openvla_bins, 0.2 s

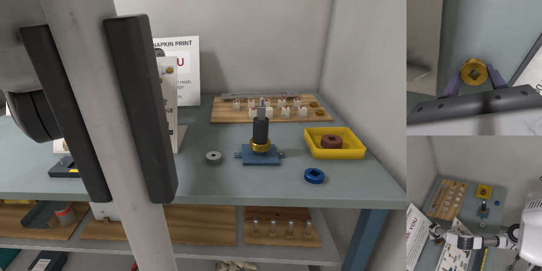R -162 -90 989, 8 87 49, -40 -42 81, 57. Base. Camera 407, -7 -87 -48

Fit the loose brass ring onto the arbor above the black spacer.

128 128 128 128 128 128 108 128 128 128
